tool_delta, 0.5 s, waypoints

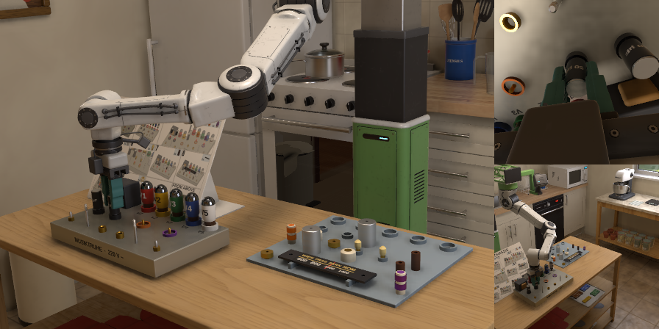R -341 522 1570, 0 100 0, -61 0 79, 24. Base. Camera 608, -1 27 96, 100 5 0

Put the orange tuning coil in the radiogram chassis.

R501500490500500500510 B500500500
